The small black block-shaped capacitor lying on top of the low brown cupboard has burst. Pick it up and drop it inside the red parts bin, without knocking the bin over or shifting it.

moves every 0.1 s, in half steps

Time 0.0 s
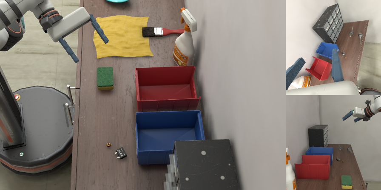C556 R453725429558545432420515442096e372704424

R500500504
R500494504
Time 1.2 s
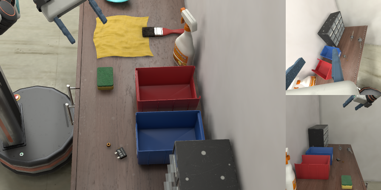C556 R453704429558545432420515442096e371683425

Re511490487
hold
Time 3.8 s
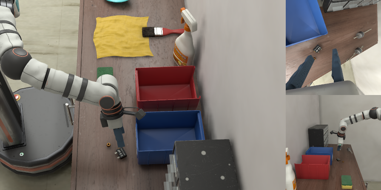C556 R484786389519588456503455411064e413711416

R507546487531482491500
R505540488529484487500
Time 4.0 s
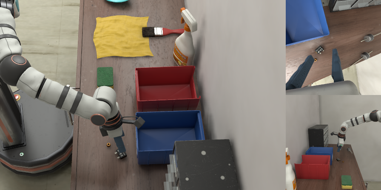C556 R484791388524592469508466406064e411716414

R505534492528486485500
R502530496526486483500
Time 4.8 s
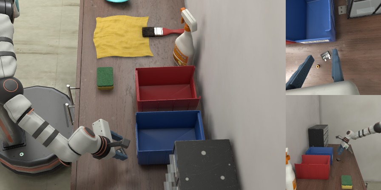C556 R486805388558580513524499403064e400739413

R501512512513490469500
R501510512511494471500
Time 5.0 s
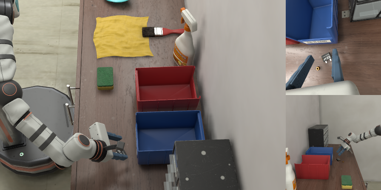C556 R486807389566572519528501404064e398744414

R501508510507496475500
R499506506504498482500
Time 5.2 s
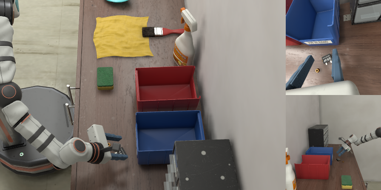C556 R486807389571567522529500404064e396748415

R498502504503500488500
R498500504501500494500
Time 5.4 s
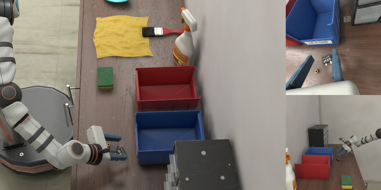C556 R486808389574563523529501404064e396750416

hold
R500496504
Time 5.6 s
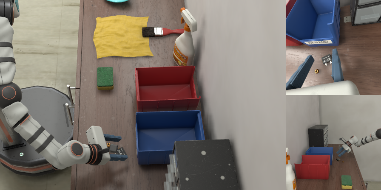C556 R486808390574563523529500404064e396750416

hold
hold
R498498504
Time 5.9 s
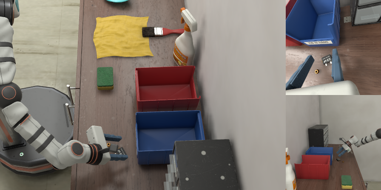C556 R487808390574563523529500404064e396750416

R497502506
R499506508
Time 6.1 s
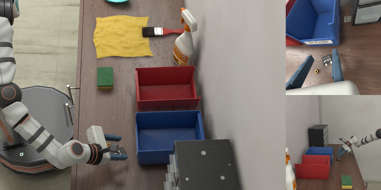C556 R487809390574563522529500404064e396750416

R501516512500498500500
R500528516
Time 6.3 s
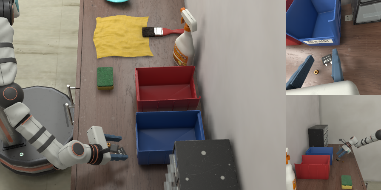C556 R487811391574563523530500405064e397752417

R500534516500498500500
R499534512
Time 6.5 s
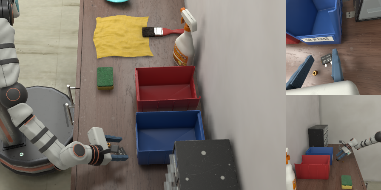C556 R487815392574563524530500405064e398756420

R499530510
R499520506
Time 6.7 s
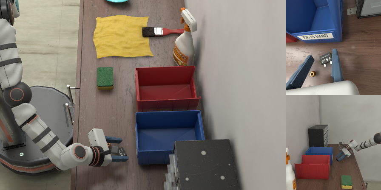C556 R487819393574563524531500405064e401759422

R500510504
R498502504
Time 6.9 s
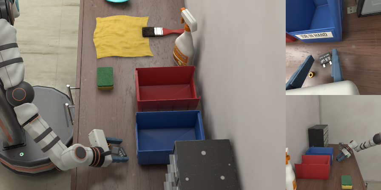C556 R487820393574563524530500405064e402760423

hold
hold
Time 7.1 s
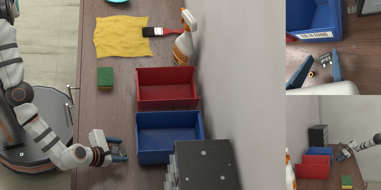C556 R487820393574563524530500405064e402760423

hold
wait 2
R497496506
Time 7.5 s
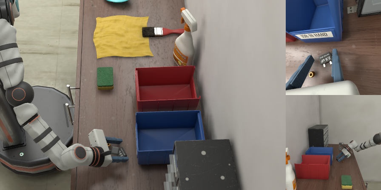C556 R487820393574563524530500405064e402760423

hold
R498496504
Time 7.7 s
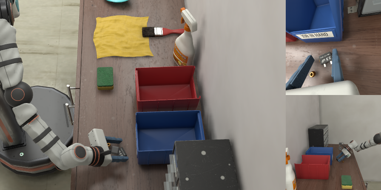C556 R487819393574563524530500405064e401760423

hold
R498498504
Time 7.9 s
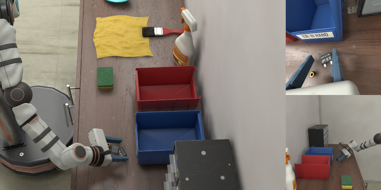C556 R487819393574563524530500405064e401759423

R498498504500500500460
R498498504500500500460
R498498504500500500460
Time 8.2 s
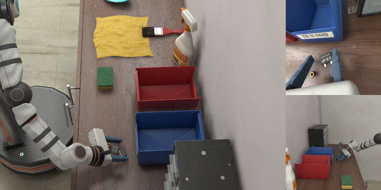C556 R487819393574563524530500405064e401759423

hold
R498498504500500500460
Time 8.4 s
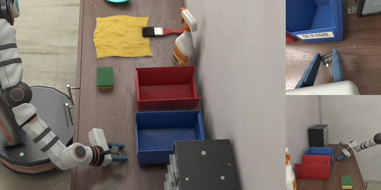C556 R487819394574563524530500405039e401759423

R498498504500500500490
R500498502498500500490
R500492502498498504490
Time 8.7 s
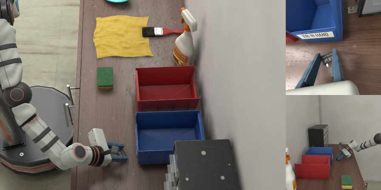C556 R487819393574563524530500405038e401759423

R502484504499496508500
R503472506501496514500
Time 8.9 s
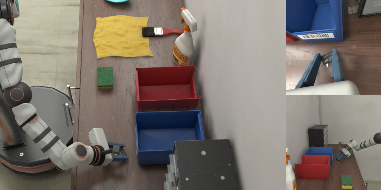C556 R487818394572565524532501405038e401758422

R503462508498496520500
R502452516497492528500
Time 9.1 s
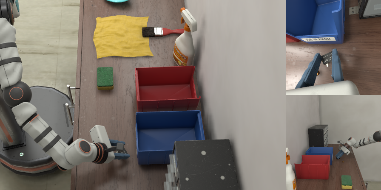C556 R488815394568569525533502405038e401754419

R503446524499490532500
R499442532500492536500
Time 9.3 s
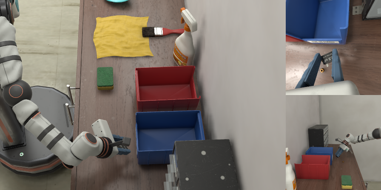C556 R489808396556578527536506407038e404749418

R496438540500494536500
R495430550500494534500
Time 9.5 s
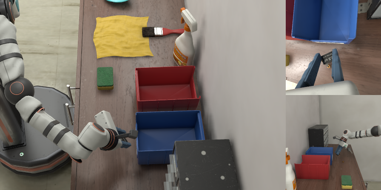C556 R489802400544585528537511408038e407745417

R500422560501496530500
R513424568500504520500
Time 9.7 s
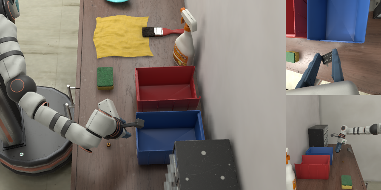C556 R489794406534590528536515408038e409741416

R528432575497508506500
R546450581495512491500
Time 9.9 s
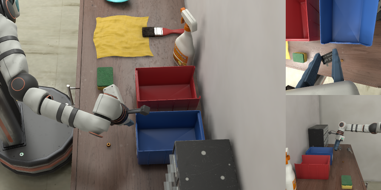C556 R492786414532591526532515407038e411740417

R560466583496516481500
R568480581497518474500
